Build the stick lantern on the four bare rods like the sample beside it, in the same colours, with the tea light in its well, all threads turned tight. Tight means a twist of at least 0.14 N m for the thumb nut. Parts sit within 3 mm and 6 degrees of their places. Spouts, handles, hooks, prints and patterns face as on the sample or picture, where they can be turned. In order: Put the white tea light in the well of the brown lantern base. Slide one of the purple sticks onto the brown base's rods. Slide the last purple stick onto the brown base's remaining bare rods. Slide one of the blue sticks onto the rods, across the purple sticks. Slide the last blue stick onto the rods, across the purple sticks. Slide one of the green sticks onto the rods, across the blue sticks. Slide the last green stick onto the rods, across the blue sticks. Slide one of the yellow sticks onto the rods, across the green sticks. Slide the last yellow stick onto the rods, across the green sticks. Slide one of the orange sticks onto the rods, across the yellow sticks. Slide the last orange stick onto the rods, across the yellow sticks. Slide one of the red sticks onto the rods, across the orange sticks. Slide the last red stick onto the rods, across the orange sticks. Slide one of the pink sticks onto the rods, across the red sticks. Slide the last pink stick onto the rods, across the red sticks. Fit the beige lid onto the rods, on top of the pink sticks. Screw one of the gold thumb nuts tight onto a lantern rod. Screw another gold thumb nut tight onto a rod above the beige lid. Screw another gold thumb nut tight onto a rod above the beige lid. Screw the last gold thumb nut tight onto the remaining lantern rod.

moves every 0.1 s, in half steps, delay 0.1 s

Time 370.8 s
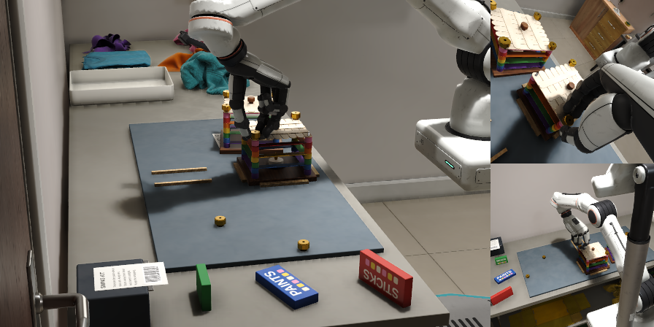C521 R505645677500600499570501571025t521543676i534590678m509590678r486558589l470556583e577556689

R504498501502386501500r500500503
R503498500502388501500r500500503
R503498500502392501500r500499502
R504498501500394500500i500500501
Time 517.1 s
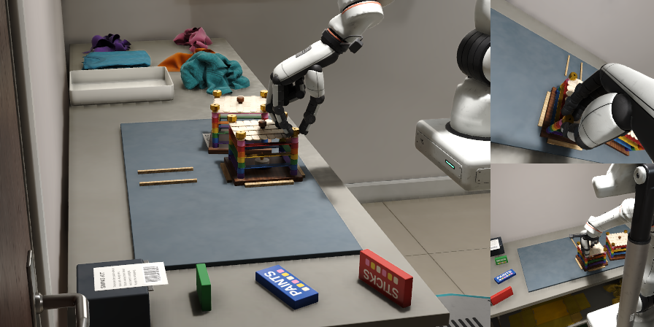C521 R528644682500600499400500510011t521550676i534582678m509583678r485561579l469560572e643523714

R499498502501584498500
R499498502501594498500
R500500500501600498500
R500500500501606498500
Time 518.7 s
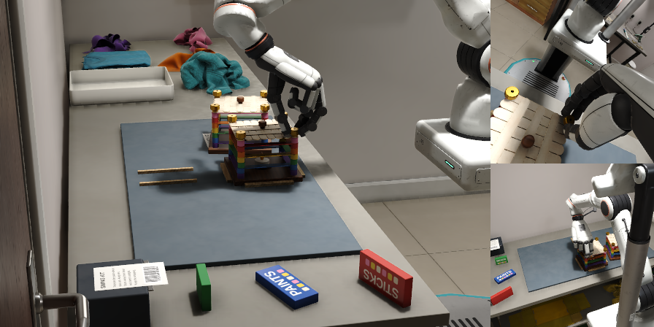C521 R527645683500600502600500498011t516550676i534579677m509585678r485561579l469560572e588543700

R503496500494532501500t513517495m499489496
hold
hold
hold
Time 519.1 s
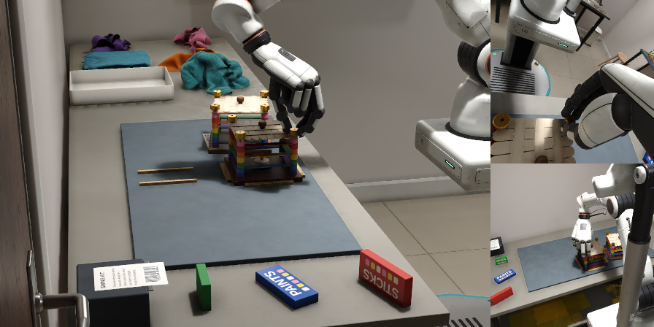C521 R527645683500600501594500467009t523551676i533577677m509586679r485561579l469560572e589541705

R501498498497496500500t502510497i499497499m500493497
R501498498499492502500t500502500i500499500m500499500
R501498498500492500500t500499500i500501500m500501500
R503498500500492500500t500498500i500501500m500502500
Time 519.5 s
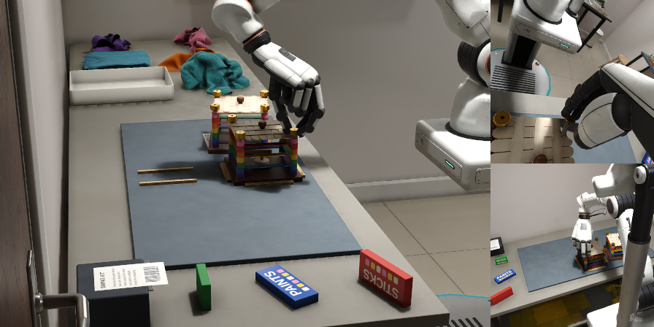C521 R527645683500600500596500470010t523550676i533578677m509586679r485561579l469560572e589541705

R503498500500488500500t500498500i500502500m500502500
R501498498500478500500t500498500i500503500m500503500
R500498500500446500500t499494500i500511500m500505500r500498503l501498503
R501498498500414500500t498493500i500513500m500503499r501496505l500498504
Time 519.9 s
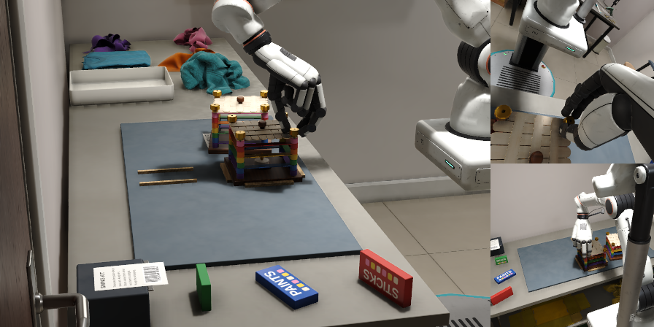C521 R527645683500600500598500481016t523547676i533580677m509589679r485561579l469560572e588542703

R502498497500396500500t498496500i500509501r500497509l501497508
R501500498503392500500i500503501r500499506l500499505
R502500501503392500500r500500504
R500498500503392500500r500500503l501500502
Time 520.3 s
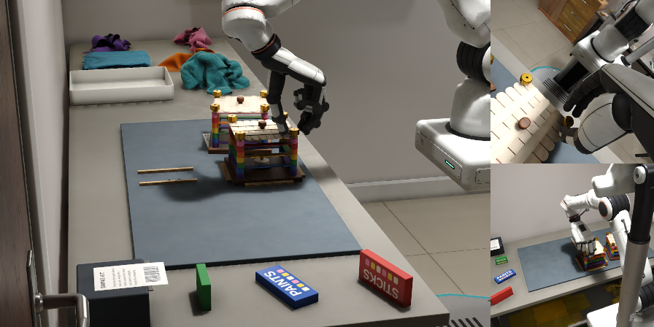C521 R527645682500600499587501550029t522542676i533592678m509591678r486557588l469557579e591541695

R503498500503392502500r500500503l501500502
R503500500503398502500r500500503l501500502
R503498500502436501500r500500503l500500502
Rl500500502
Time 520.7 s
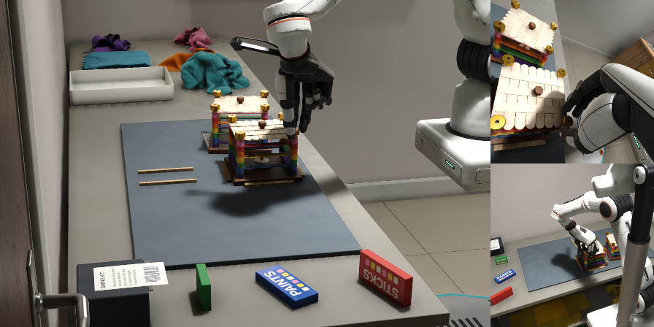C521 R527645682500600500526500596028t521542676i533591678m509591678r486558591l469557582e605534694

hold
Rr500500501l501499501
R502500501t500502500i500497500m500497500l501499501
R498500499500508500500t500504500i500495500m500495500
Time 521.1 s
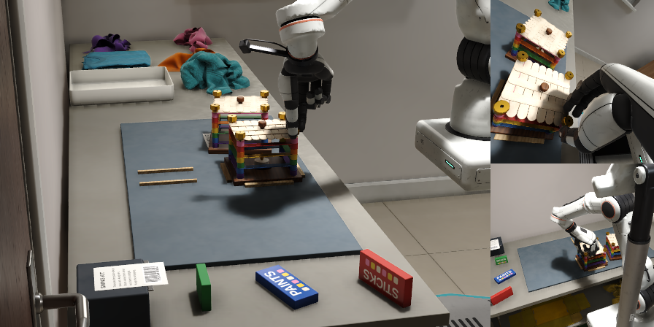C521 R527645682500600500516500599028t521542676i533591678m509591678r486557593l469556584e607533694

R495500496500514500500t500504500i500495500m500495500
R496498499500518500500t500504500i500495500m500495500
R499498502500518500500t500504500i500495500m500495500
R502500501500518500500i500494500m500500499
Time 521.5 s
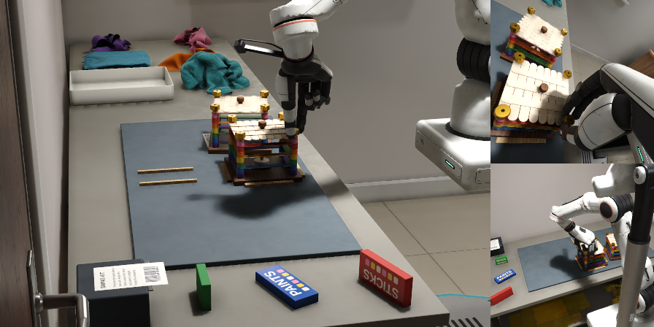C521 R526645681500600500525500597019t522546676i533586678m509587678r486557594l470556584e604534693

R502500501500518500500t500504500i500494500m500500499
R502498501500516500500t499500500i500499500m500498499
R502500501498514499500t501514496i499493497m499489497r500500498l500500499
R502500501498514499500t503527489i497487494m499483493r500500496l501500496
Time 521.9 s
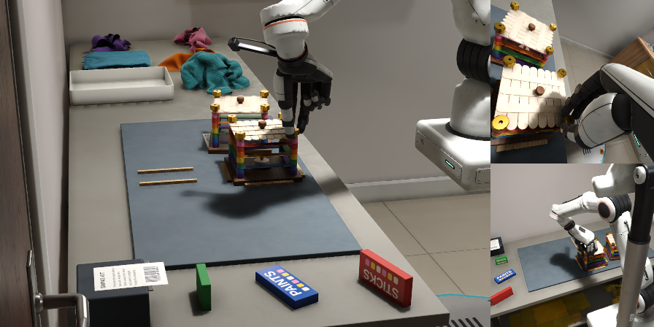C521 R526645681500600501537499593015t521548677i534581679m509587678r486557594l470556584e601536692

R502498501500514500500t504529489i497486494m499483493r500500496l501501496
R502498501500514500500t504532487i497486494m499482491r500500496l501501496
R502498501500514500500t505535485i497484493m499480490r500500496l501501496
R503498502499514502500t506536484m499478490r500500496
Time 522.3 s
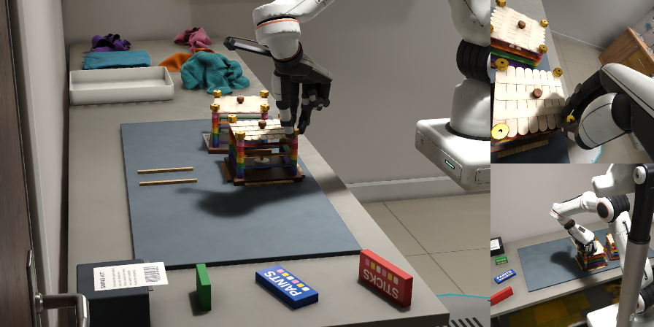C521 R526645681500600501547499588010t521551676i534579677m509586678r486557589l470556580e599537692

R503498502499514502500r500501496l500501497
R503498502500514500500i496485494r500501496l500501497
R502498501498514499500
R502498501498516499500r500501496l500501497
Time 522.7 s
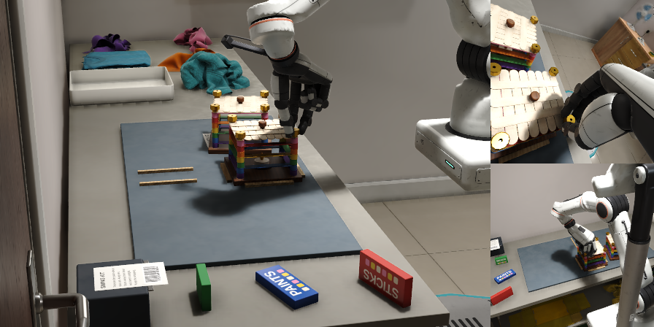C521 R526645681500600501555499583009t520551676i534578677m509586678r486558584l470558576e597538692

R503498502500516500500
R503498502499516502500
R503498502499518502500t509536484r499502498l500501499
R502498504500522500500
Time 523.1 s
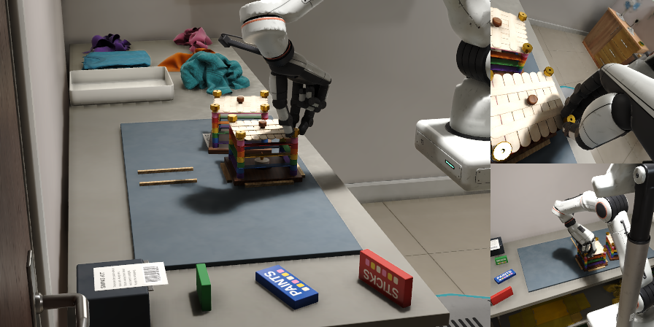C521 R526645682500600500565499576009t518552675i534578677m509586678r486559581l469559573e595540693

R500498503500526500500
R500498503499532502500
R503498502499534502500t513536485m498477489r500501499
R503498502500522500500
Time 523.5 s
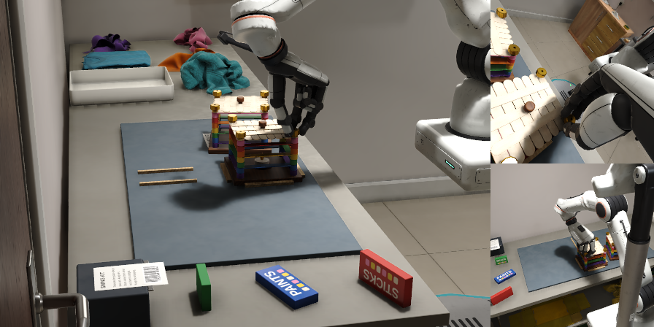C521 R526645682500600501578499563008t516552675i534577677m509586679r486560580l469560572e592541693

R503498502498510499500
Rt516536484
hold
Rt513527490i497490496m500482492
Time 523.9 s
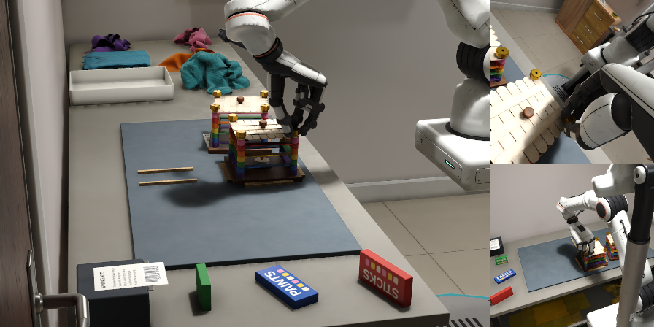C521 R526645682501600500584499555008t515552675i534576677m507586679r486561579l469560572e591542694

Rt504509498i499497499m500494498
Rt500499500i500501500m500501500
R503498500t500499500i500501500m500501500
R503498500t501499500i500502500m500502500
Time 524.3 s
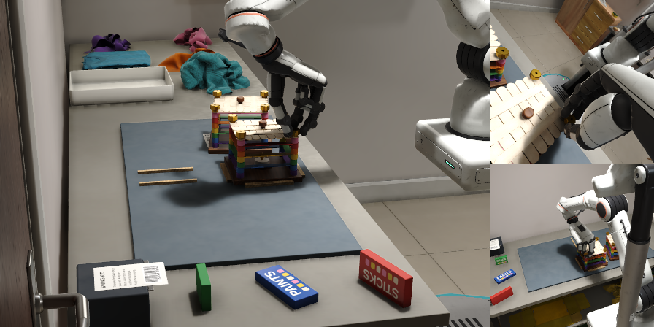C521 R526645682500600500584500554011t514550675i534577677m507587679r486561579l469560572e591542694

Rt501499500i500503500m500502500
Rt502495500i500508500m500505500r500499502l500499502
Rt505492500i500512500m501504499r500496504l500500504
Rt506492501i500513501m501501499r500497509l500498505
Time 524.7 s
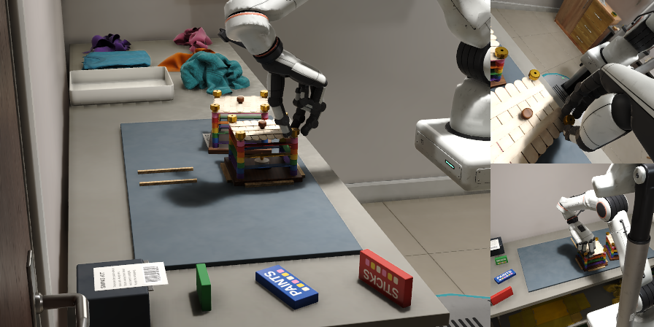C521 R526645682500600500584500554019t516547675i534583677m507591679r486560580l469559573e591542694

Rt504496501i499507501m502499499r500499506l501497508
Rt502500501i499501501m501499500r500500504
Rr500500503l501500504
Rr500500503l501500502
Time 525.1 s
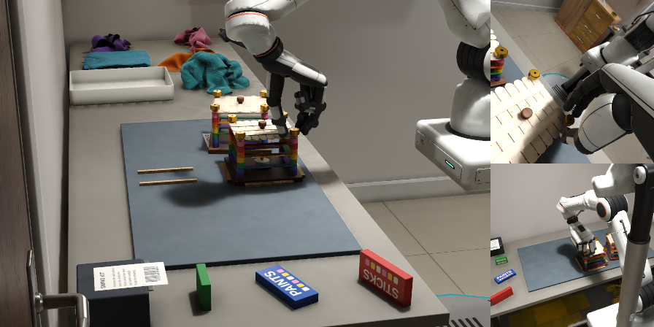C521 R526645682500600500584500554029t520541677i533592678m509591678r486558588l469556581e591542694

Rr500500503l501500502
Rr500500503
Rr500500503l500499502
R503498502500496500500
R504498501500492500500
